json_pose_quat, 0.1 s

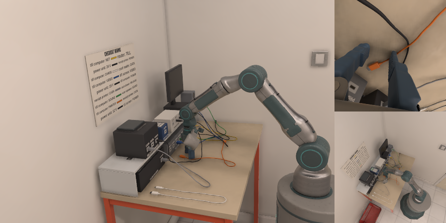R 618 -24 835, 0 0 -100, -66 76 0, 50. Base. Camera -30 1352 1594, 46 -83 -31, -88 -47 -8
{"arm": {"position": [0.618, -0.024, 0.835], "rotation": [0.001, 0.350, -0.937, -0.001], "gripper": 0.050}, "base": [0.000, 0.000, 0.000]}

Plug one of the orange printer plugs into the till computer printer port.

{"arm": {"position": [0.618, -0.019, 0.831], "rotation": [0.003, 0.350, -0.937, -0.002]}}
